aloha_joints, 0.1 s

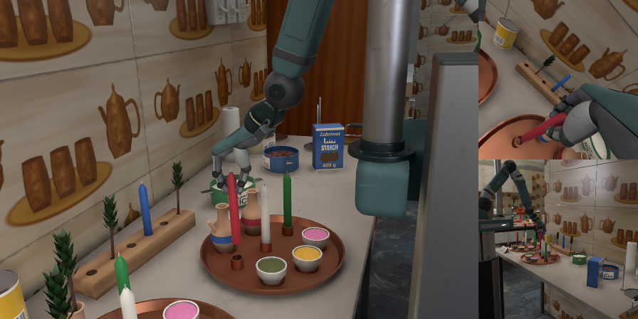R joints -82 30 131 -18 0, 113 463 196, 0 0 -100, 15 99 0, 12, tips 16 33 124, 24 60 125, 7 59 125. Torso joints 872. Base. Camera -639 168 529, 89 33 -32, 33 -94 -5
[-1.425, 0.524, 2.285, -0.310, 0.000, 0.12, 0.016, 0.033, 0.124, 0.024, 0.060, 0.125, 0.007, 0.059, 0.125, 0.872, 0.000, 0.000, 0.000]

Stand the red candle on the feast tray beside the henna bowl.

[-1.423, 0.605, 2.266, -0.374, -0.002, 0.00, 0.017, 0.052, 0.117, 0.022, 0.049, 0.122, 0.006, 0.048, 0.120, 0.872, 0.000, 0.000, 0.001]
